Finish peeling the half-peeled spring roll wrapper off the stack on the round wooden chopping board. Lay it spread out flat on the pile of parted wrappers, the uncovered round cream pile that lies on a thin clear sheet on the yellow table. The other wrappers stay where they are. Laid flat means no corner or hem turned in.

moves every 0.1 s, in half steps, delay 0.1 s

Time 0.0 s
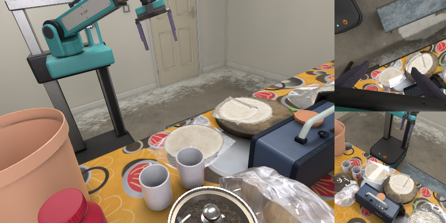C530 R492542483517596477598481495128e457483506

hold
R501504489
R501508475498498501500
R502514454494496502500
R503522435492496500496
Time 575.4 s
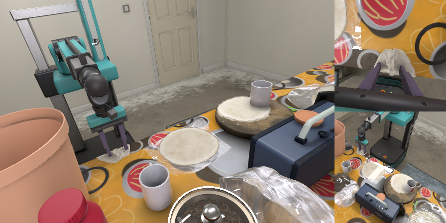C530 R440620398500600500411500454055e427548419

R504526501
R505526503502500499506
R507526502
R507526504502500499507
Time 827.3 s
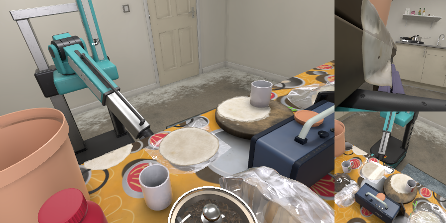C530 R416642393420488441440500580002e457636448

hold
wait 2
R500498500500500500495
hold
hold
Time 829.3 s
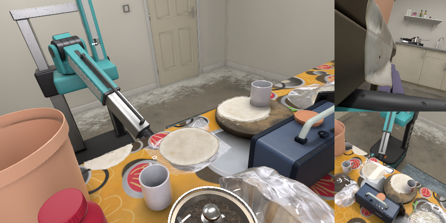C530 R416642394420488441441493581002e457635448

R498496507515500508500
R498496507515502510500
R496494507516502512500
R494494508518502512500
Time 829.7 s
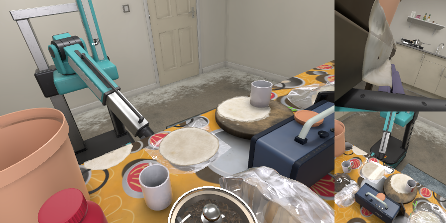C530 R415641395420489440443481580002e456634450

R494492510520502513500
R494492510523502514500
R494490510523502516500
R493490512524502518500
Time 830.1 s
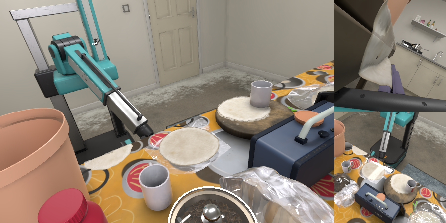C530 R414639397421490440446466577002e454631452

R493490512526502518500
R493490512526502518500
R493488512524502518500
R493488512524504518500
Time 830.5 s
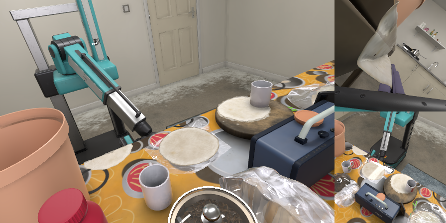C530 R413637400421492439453444568002e452629455

R493488512524504518500
R492488515524502518500
R492488515526502518500
R492488515525502516500
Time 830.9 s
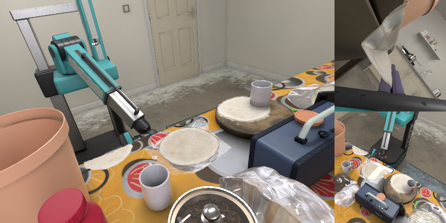C530 R411635403421492439463428558002e451626458

R493488512523502516500
R493488512521502515500
R493486512519502515500
R494486514518502514500
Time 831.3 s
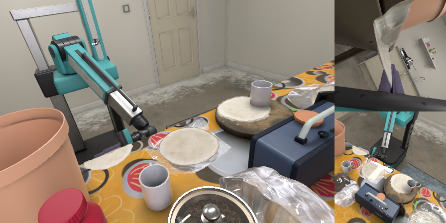C530 R409632405421493439472415545002e449623461

R494486514518502514500
R493486512518502514500
R493484512518500514500
R493484512518500512500
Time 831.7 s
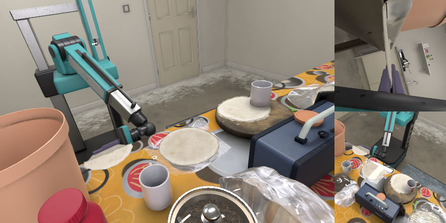C530 R408630408421494439480408535002e447620463

R493486512515500510500
R496492507
hold
hold
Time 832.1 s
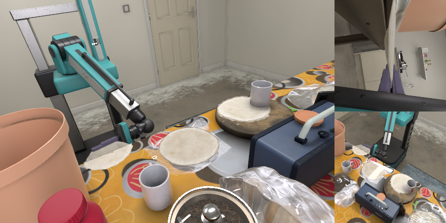C530 R407627410422495438487404525002e446616466

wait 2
R497496505507500502500
R496490507509500504500
R496486507512500505500
R495488505512500505500
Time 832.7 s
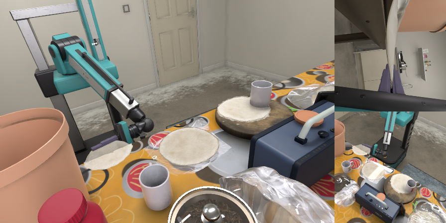C530 R407626411422496438488403522002e445615467

R497488505512500505500
R498486507510500506500
R498486507510500506500
R497486505512500505500
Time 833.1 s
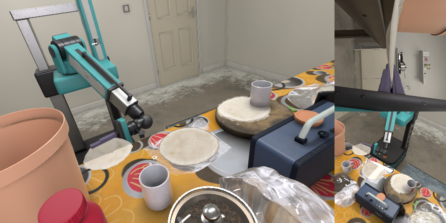C530 R406623412422498438491401514002e444611468

R499486502512500505500
R499486502512500505500
R499486502512498507500
R499486502512498505500
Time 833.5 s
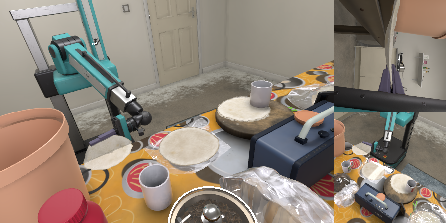C530 R405620413422500438495400506002e443607469

R499490502507498504500
R500496500502500501500
R500500500
hold
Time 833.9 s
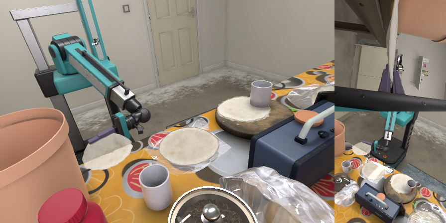C530 R405618413422502437497400500002e442604470

hold
hold
R500492500507500504500
R502484499515500510500
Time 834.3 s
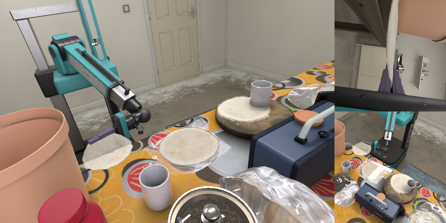C530 R405618413422502437498400500002e443604470

R501480498520500511500
R501480498520498511500
R501480496520498513500
R501480496520498513500
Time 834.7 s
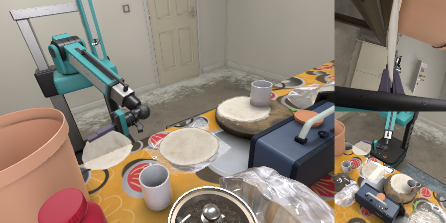C530 R405614413423504437505401486002e442600470

R501480496520500513500
R501480498520500513500
R503480495522498512500
R504480493522498512500
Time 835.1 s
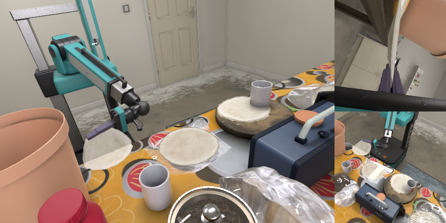C530 R406610412422507437514405472002e443595470

R504478491522498512500
R506478490524500512500
R506478490524500512500
R507478488524500512500
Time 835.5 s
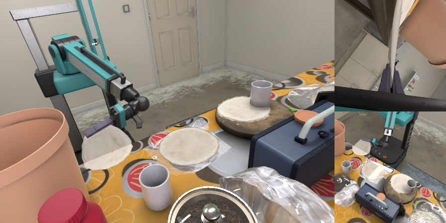C530 R407606410422511438522413456002e443589468

R506478486523500514500
R506480486523500514500
R507480488523498514500
R507480488520498513500
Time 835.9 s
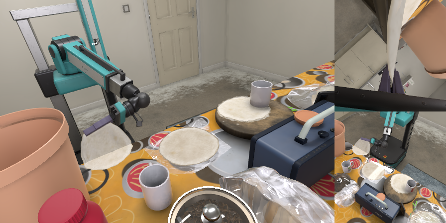C530 R408602407421514441530424442002e445583464

R508480485520500513500
R508480485521500515500
R510482483521500515500
R510480483520500513500
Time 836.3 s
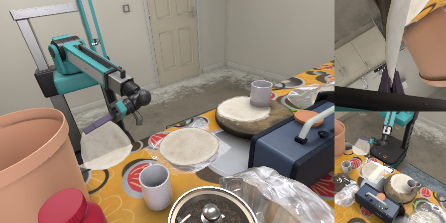C530 R410597405420515443537437432002e448579460

R509482481520502513500
R508482483518500514500
R505488488511500509500
hold
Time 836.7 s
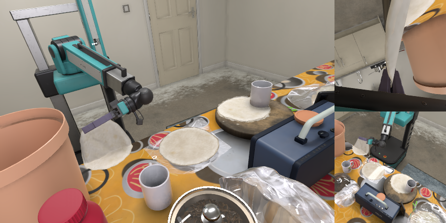C530 R412594401418515445542451424002e451576455

hold
hold
R501500502502500499500
hold
hold
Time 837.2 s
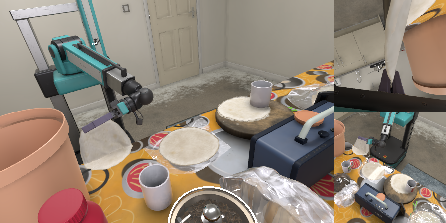C530 R412594401418515445542452423002e451576455

hold
hold
R506494490507500504500
R509490481513502509500
R512488478518502512500
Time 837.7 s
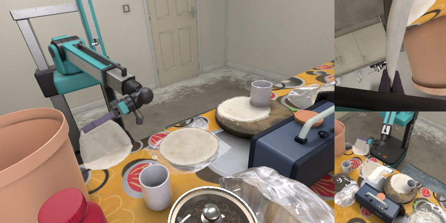C530 R412593400418516446542454422002e452575454

R512486478516502512500
R512484478515500510500
R511486478515500508500
R511486478515500508500
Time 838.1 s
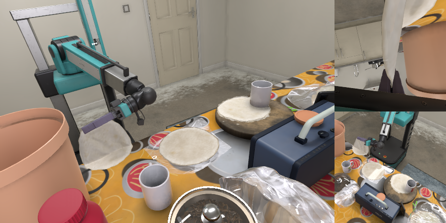C530 R415590396416516449544467417002e456573448

R511486478513500509500
R512486478511500509500
R512486478511500509500
R512484478508498508500
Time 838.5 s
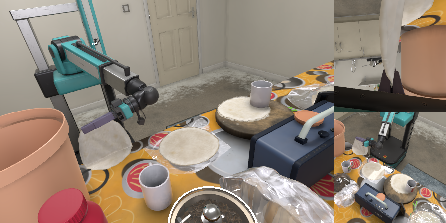C530 R417588391414515451546477414002e459571442

R512484478508498508500
R511484480508498508500
R512486482507500509500
R512484482507500509500
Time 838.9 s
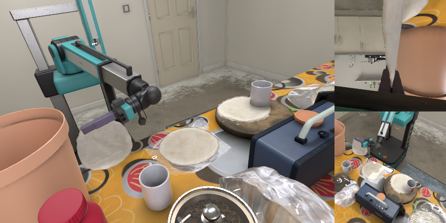C530 R419584387414514451547486413002e462570438

R510484483507498509500
R508484485507498509500
R509484487504498507500
R509484487504500507500
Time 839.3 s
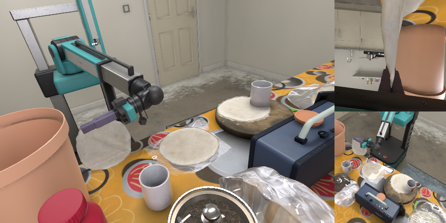C530 R422581383414511451549493413002e464569435

R509484487504500507500
R507484488502500508500
R507484490
R506484492501500504500
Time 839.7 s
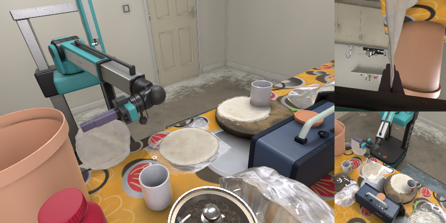C530 R423578381413508451549497413002e466568432

R506482492501498504500
R506482492499498504500
R507482494499498504500
R505482495
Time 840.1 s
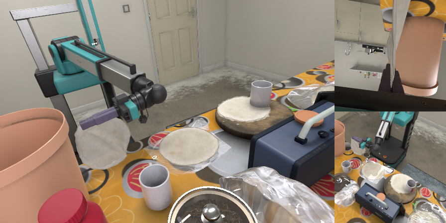C530 R425574379413506450550499413002e467566431

R505482496501498502500
R505482496501498502500
R504480499499498502500
R504480499499498502500
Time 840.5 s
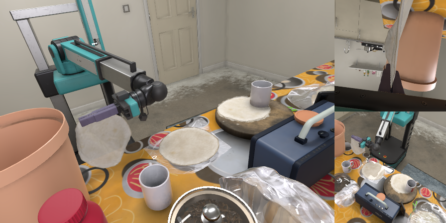C530 R426571378414504449551500414002e468564430

R504478501499498502500
R504478501499498502500
R504476501501496502500
R504476501
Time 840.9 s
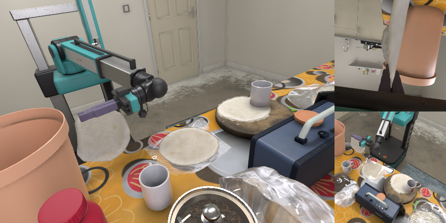C530 R427566378414502448552499414002e468561431

R504478501500496500500
R502486501
hold
hold
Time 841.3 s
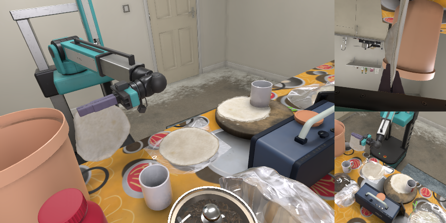C530 R427562378416502446554500416002e468557433

hold
hold
hold
hold
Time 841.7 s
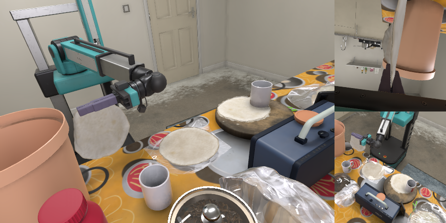C530 R427562378416502446554500416002e468557433

hold
hold
hold
hold
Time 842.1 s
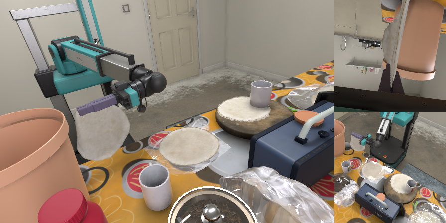C530 R427562378416502446554500416002e468557433

hold
hold
hold
hold
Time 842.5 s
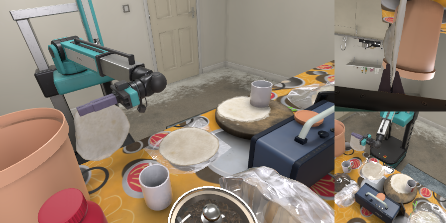C530 R427562378416502446554500416002e468557433

hold
hold
hold
hold
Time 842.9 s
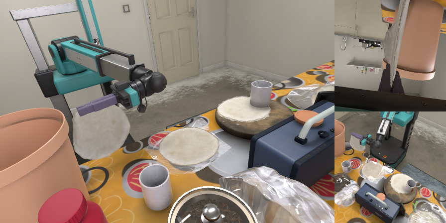C530 R427562378416502446554500416002e468557433

hold
hold
hold
hold
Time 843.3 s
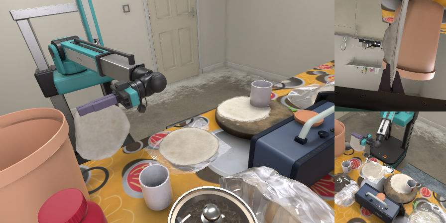C530 R427562378416502446554500416002e468557433

hold
hold
hold
hold
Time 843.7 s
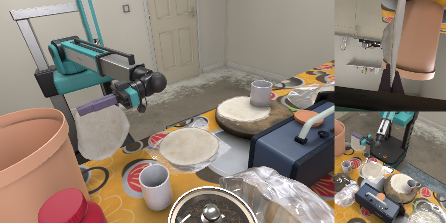C530 R427562378416502446554500416002e468557433

hold
hold
hold
hold
hold
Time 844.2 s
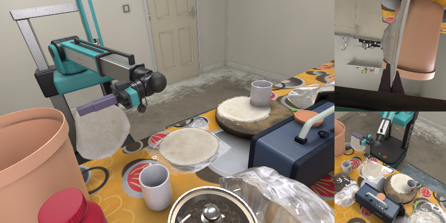C530 R427562378416502446554500416002e468557433

hold
hold
hold
R502496499
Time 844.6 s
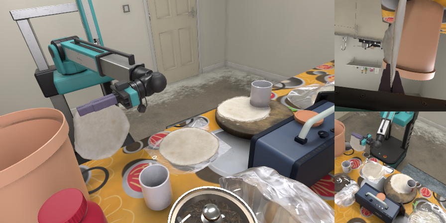C530 R427562378416502446554500416002e468557433

R504492501
R507490502500498500500
R509492504
R512492505500496500500
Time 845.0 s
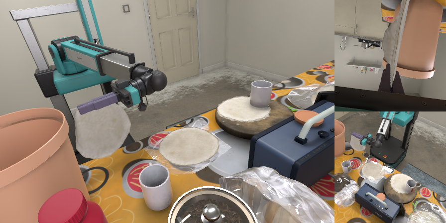C530 R428560379416502446554500416002e469556433

R516492504500496500500
R516492506500494500500
R519492507500494500500
R519492507501494502500
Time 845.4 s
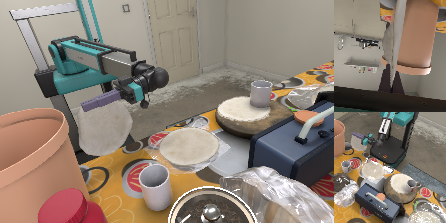C530 R431559380418502443557500418002e470555436

R521494507501494502500
R522494506500492500500
R527494507500492500500
R531494508500490500500
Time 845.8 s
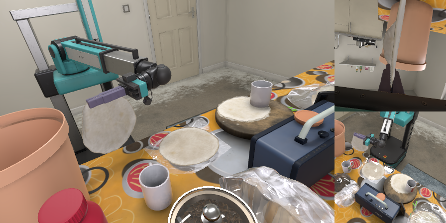C530 R436557381421502439561500421002e472554439

R538494508500488500500
R544494508500486500500
R548494509500484500500
R552496508500482500500
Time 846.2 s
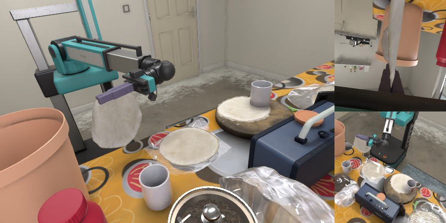C530 R444556383426502432568500426002e475553445

R557496509500482500500
R558496507500482500500
R558496507500480500500
R556496507500480500500
